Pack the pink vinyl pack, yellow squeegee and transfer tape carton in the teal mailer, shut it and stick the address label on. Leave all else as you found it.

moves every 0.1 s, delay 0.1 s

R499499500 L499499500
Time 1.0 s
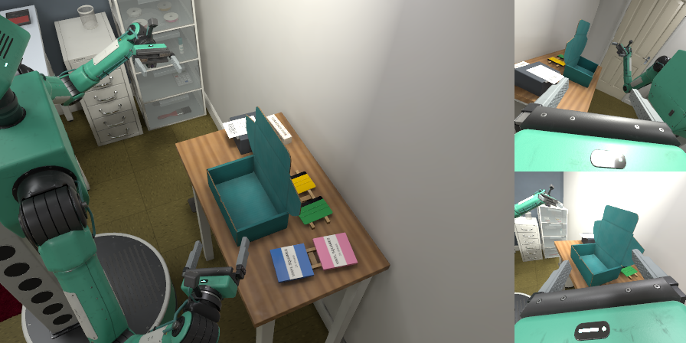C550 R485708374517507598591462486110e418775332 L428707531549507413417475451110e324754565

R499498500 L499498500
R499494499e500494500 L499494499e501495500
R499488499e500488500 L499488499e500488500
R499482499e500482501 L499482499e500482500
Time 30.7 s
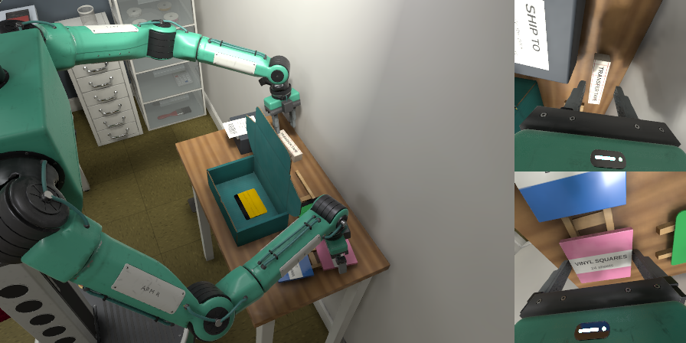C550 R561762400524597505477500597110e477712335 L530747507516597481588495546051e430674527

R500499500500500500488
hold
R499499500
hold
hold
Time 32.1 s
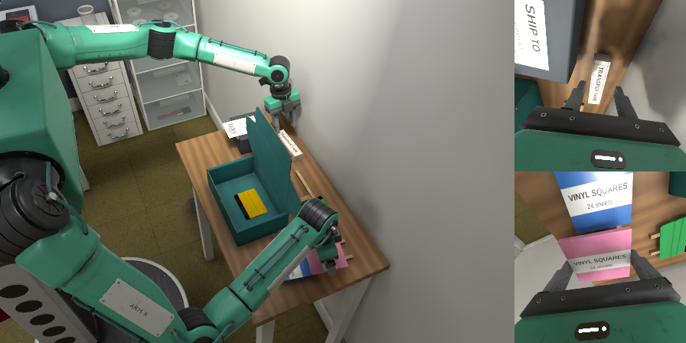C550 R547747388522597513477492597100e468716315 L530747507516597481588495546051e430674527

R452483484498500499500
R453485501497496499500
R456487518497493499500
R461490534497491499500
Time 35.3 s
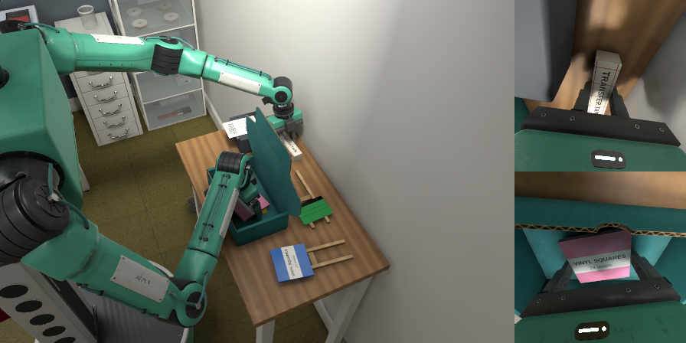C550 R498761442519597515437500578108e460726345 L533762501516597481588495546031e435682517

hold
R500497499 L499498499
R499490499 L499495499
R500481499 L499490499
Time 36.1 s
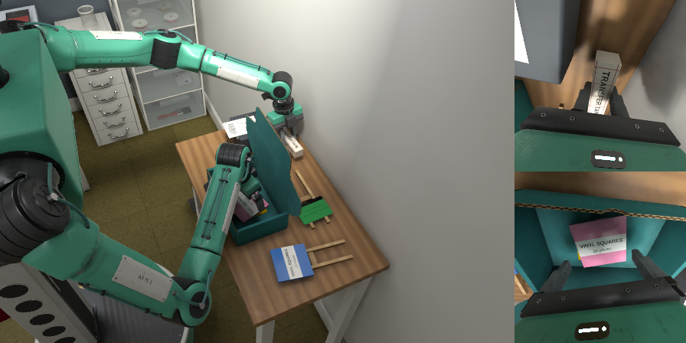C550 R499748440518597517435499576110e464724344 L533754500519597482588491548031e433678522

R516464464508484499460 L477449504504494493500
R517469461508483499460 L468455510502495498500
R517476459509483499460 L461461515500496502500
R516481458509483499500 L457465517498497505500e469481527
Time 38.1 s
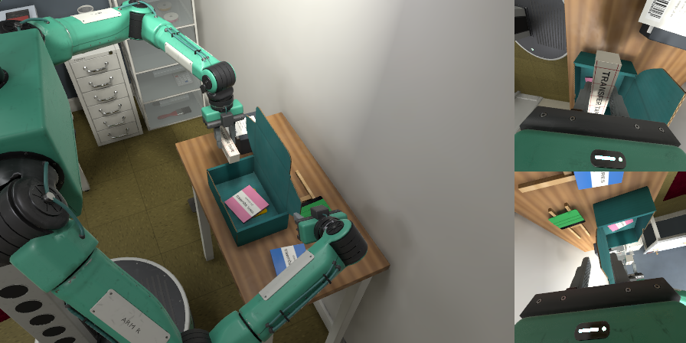C550 R535716402471561574406497466036e476705308 L483726464507598479591503541031e414669542

R501497502 L526519454499500497500e536515465
L525518458e533511466
R498499500500500500500 L519514467e525510471
L512509478
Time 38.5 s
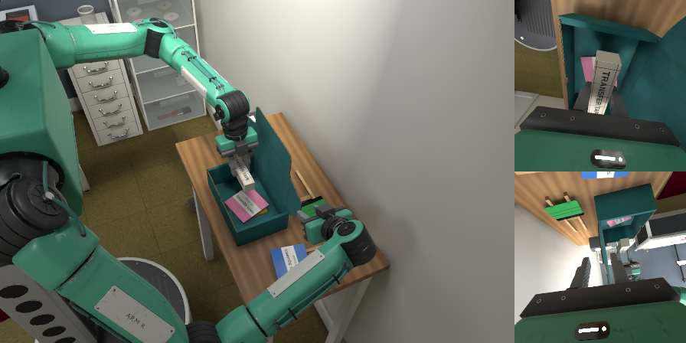C550 R536715403467557575409500460036e478705311 L495735445509597478591501540031e429675528

L505504490
L501501498
hold
hold
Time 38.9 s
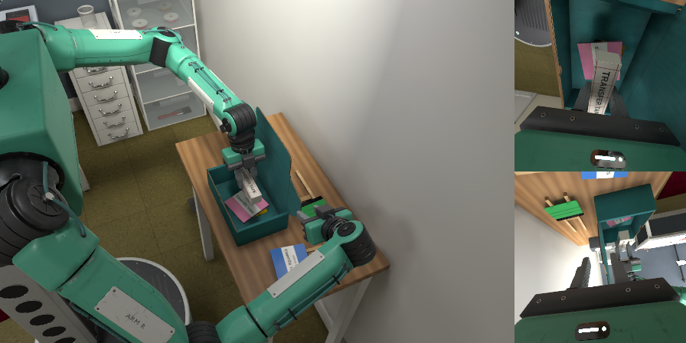C550 R536715403467557575409500459036e478705311 L498738439509597478591501540031e433677522

hold
hold
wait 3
L499505502
L499513502
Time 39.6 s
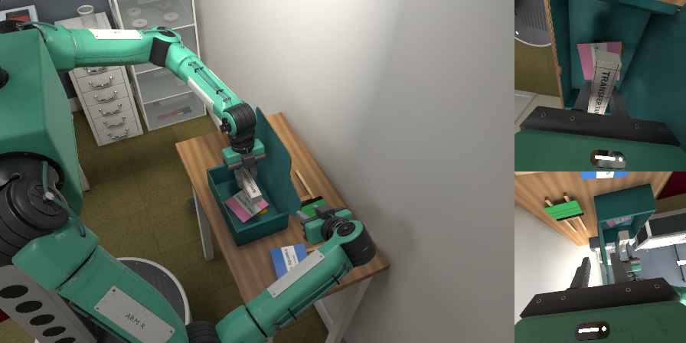C550 R536715402467557575409500459036e478705311 L498738439509597478591500540031e433677522

L498524502
L498532501
L498532500
L499525500
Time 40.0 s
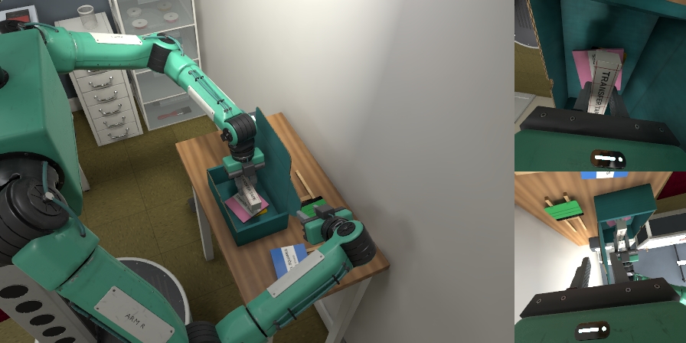C550 R536715403467557575409500459036e478705311 L498750439509597478591501540031e431683520

L499518500
L499513501
L499507500
L499503500500500499521
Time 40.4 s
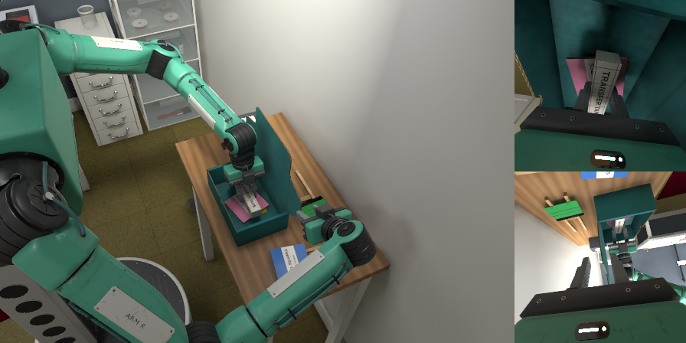C550 R536715402467557575409500459036e478705311 L498757440509597478591501541031e431686519

hold
hold
hold
L499498501
L499490501
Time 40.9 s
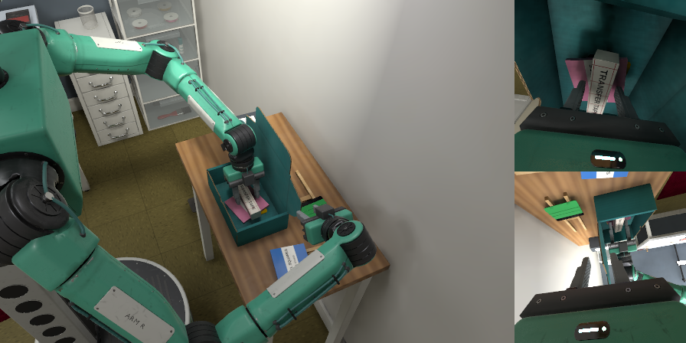C550 R536715402467557575409500459036e478705311 L498757439510597478591500540052e430687519

L498478501e503488505
L494463504498500499500e499482514
L487453509495501498500
L480452519492503496500
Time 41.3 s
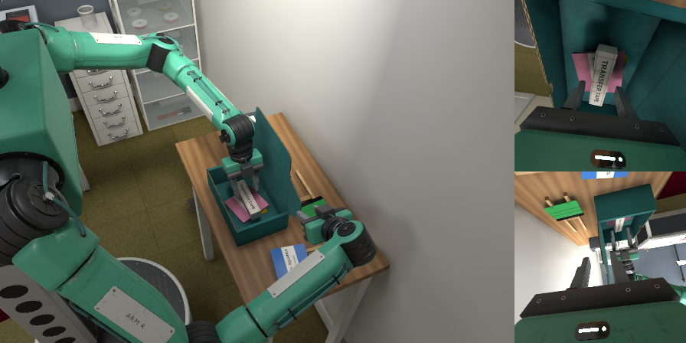C550 R536716402467557575409500459036e478705311 L497746440511596476592500540052e430682522

L476455526489504494483
L478457532488503494500
L484458536487503494500
L491459539487502495500
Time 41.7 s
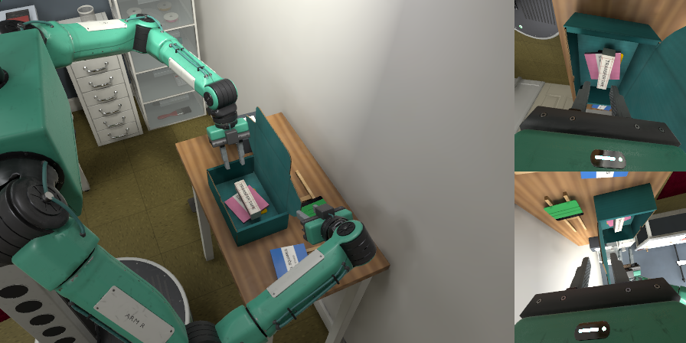C550 R536715403467557575409500459036e478705311 L488727452517591461593498536035e416676537

L496460541487501496500
L498462543487500495500
L499466546487500494500e461489518
L500476549486499494500e461492515
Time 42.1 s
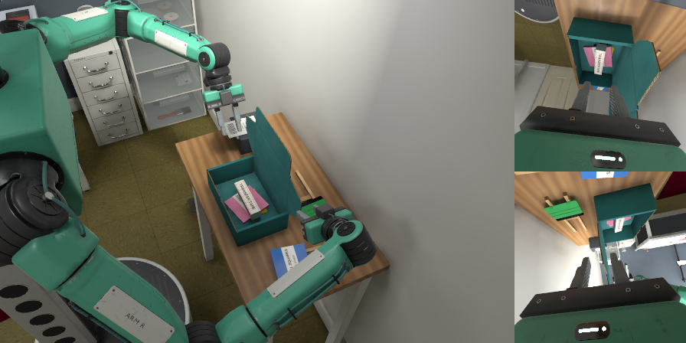C550 R536715403467557575409500459036e478705311 L487709472524579443593497536035e393669551

L503487551485498494500
L510507546485497495500
L516522537486497496500
L517526520489498498500
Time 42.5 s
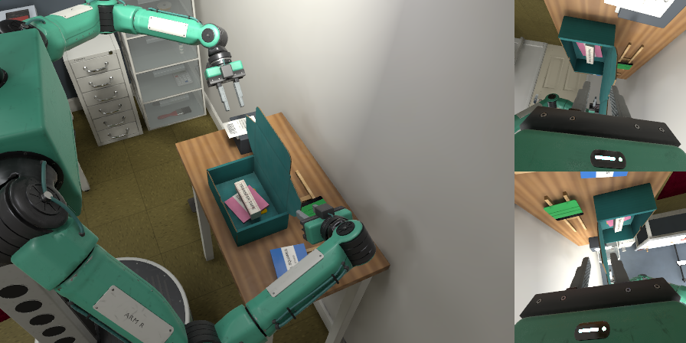C550 R535715403467557575409500459036e478705311 L491711491532563429592498540035e383672553

L513521506492499499500
L507511498
hold
hold
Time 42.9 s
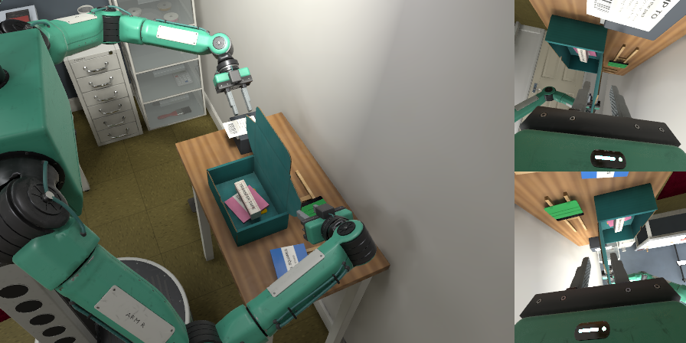C550 R536715403467557575409500459036e478705311 L495716493533557425591501540035e385677550

hold
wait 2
R499499500
L499499498
hold
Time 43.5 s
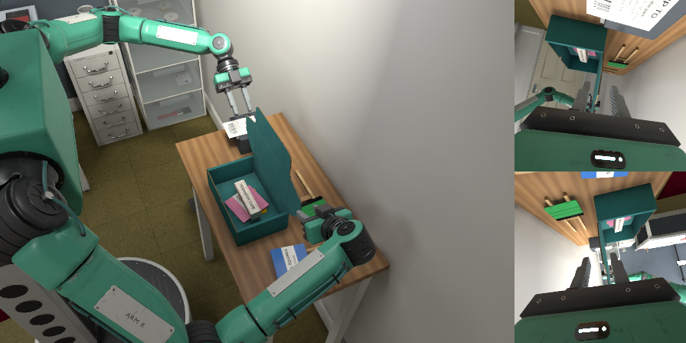C550 R536715403467557575409500459036e478705311 L495716493533558425591500541035e385677550

hold
hold
R495504506500500500494 L502505493500500499495
R491511514 L505511484
R488518523 L509518475
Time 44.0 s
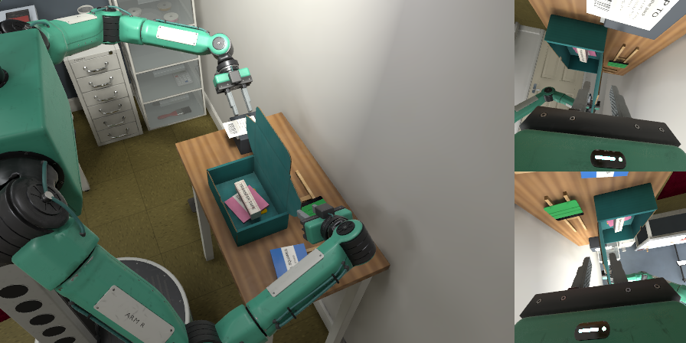C550 R535716404467557575409500459030e477706311 L495717492533557425591500541034e385677550

R487521527 L511520471e520512489
R489517522 L509517477
R493510512 L505509487
R497503505
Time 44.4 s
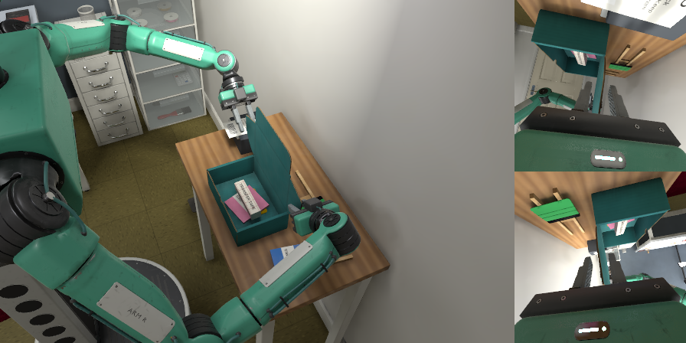C550 R530724414467557575409500459030e475710316 L500725482533557425591500540030e391682546

R498500501 L499500498
hold
hold
hold
hold
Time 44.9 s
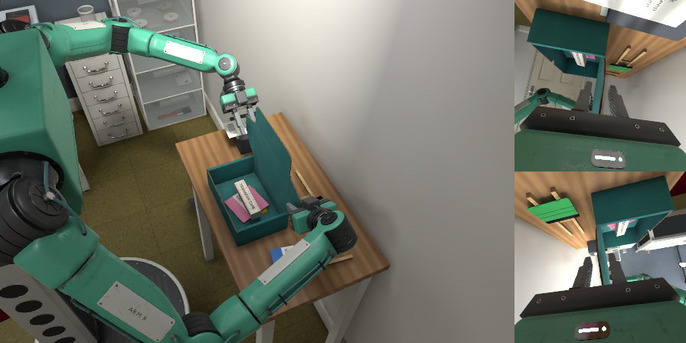C550 R530725415467557575409500459030e475711317 L500726480533557425591500541030e392683546

R499499499500500500470 L499498500500500500470
hold
hold
L499499499
